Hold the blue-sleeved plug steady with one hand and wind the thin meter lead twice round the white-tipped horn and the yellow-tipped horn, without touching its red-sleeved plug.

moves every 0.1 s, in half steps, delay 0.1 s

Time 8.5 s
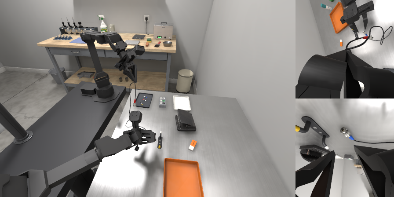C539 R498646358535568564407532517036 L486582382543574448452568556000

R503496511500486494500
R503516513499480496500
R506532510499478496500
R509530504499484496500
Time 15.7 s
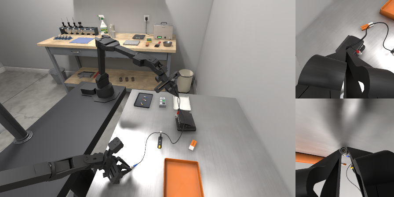C539 R481655319569569519444534576013 L540612396559573466423540451000

L524474669493462494500
L526476667494462492500
L528476668496464493500
L527478665496464491500
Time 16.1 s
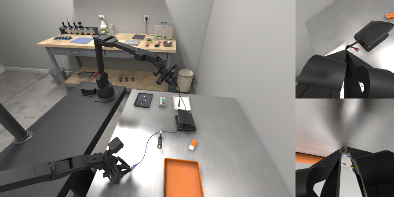C539 R481655319569569519444534576013 L543613418564573475432538437000

L524482667498464491500
L521488656498466491500
L504502600
L484510533500494492500
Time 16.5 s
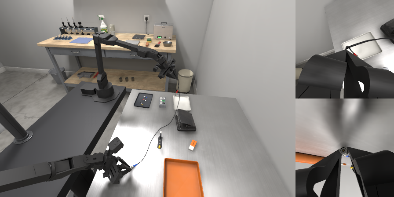C539 R481655319569569519444534576013 L547616447568573489447538424000

L471502466500508492500
L467486432498516491500
L477474436498514491500
L486468457
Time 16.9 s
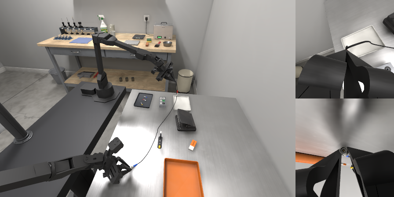C539 R481655319569569519444534576013 L543621445568573488446538425000

hold
hold
hold
hold
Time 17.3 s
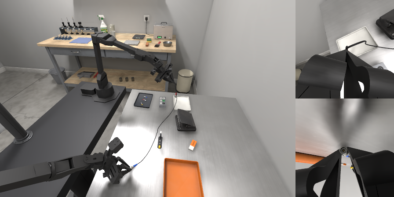C539 R481655319569569519445534576013 L542621442567573487444538426000

hold
hold
hold
hold
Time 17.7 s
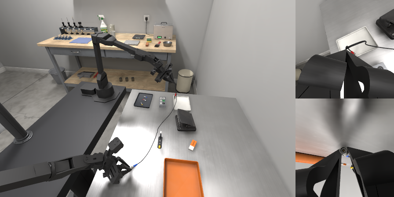C539 R481655319569569519445534576013 L542621442567573487444538426000

hold
hold
hold
hold
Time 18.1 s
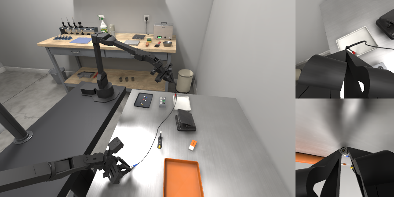C539 R481655319569569519445534576013 L542621442567573487444538426000

hold
hold
hold
hold
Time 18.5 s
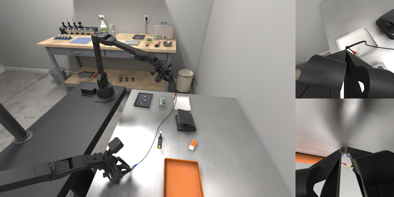C539 R481655319569569519445534576013 L542621442567573487444538426000

R501490494500508498500 L500444490500504492500
R503490497500514498500 L500416484500506492500
R505492497500524498500 L497376472502512490500
R506492501500532498500 L494340459503516488500
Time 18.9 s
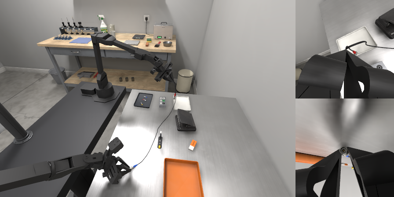C539 R480655318570569516448535578013 L541619441566574487443538427000

R507490504502536499500 L489324452505518487500
R507490504502538499500 L488318450505518487500
R507490504502538499500 L487316452505518487500
R507490504502538499500 L488314456505518489500
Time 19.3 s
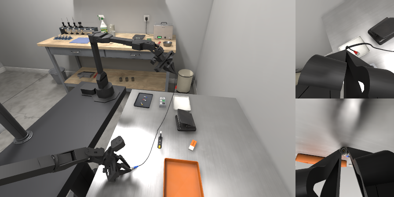C539 R481655318572569503463535586013 L540598435566573483437541434000

R507490506502538499500 L488312458505518489500
R505490505502536499500 L493318455505520489500
R505488505502532499500 L502330449506520491500
R505490505502526499500 L515336442505522487500
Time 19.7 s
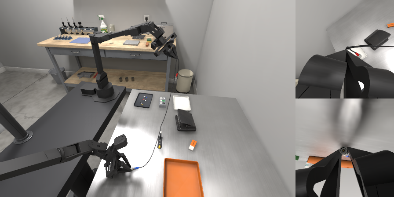C539 R481655318571569488481535592013 L539573428566572480433545442000

R505490505502518499500 L533350432501520471500
L554372425496520451500
L577410422490518442500
L597444425489516437500
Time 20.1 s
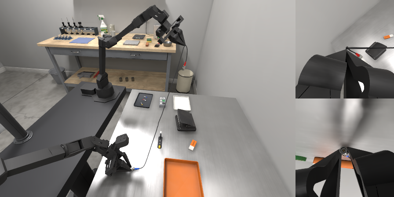C539 R481655318570569481489536593013 L545555420571566474432553449000

L610474431486510439500
L615492434486508441500
L615512434483506442500
L613526435483504444500
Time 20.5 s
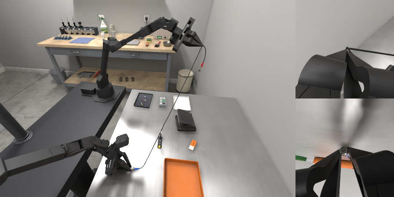C539 R481655318570569481489536593013 L564552406586536465450570450000

L595546435486504457500
L574566436490506473500
L550568440
L533552449
